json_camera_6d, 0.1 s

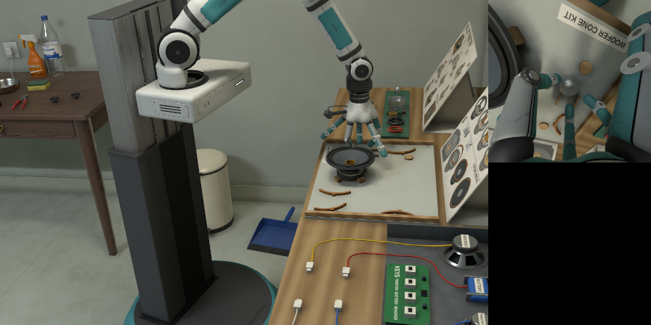R 360 -56 1847, 9 89 45, 70 -38 60, 52, tips 0 -35 146, 112 -37 130, 20 27 146, -20 27 146, -112 -37 129. Base. Camera 863, -9 -89 -45
{"arm": {"position": [0.360, -0.056, 1.847], "rotation": [-0.706, -0.262, 0.658, 0.702, -0.382, 0.601], "gripper": 0.052, "thumb": [0.000, -0.035, 0.146], "index": [0.112, -0.037, 0.130], "middle": [0.020, 0.027, 0.146], "ring": [-0.020, 0.027, 0.146], "little": [-0.112, -0.037, 0.129]}, "base": [0.000, 0.000, 0.000]}

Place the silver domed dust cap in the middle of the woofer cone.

{"arm": {"position": [0.359, -0.056, 1.847], "rotation": [-0.706, -0.262, 0.658, 0.702, -0.382, 0.601], "gripper": 0.054, "thumb": [0.000, -0.035, 0.146], "index": [0.114, -0.037, 0.129], "middle": [0.021, 0.028, 0.146], "ring": [-0.021, 0.028, 0.146], "little": [-0.113, -0.037, 0.129]}, "base": [0.000, 0.000, 0.000]}
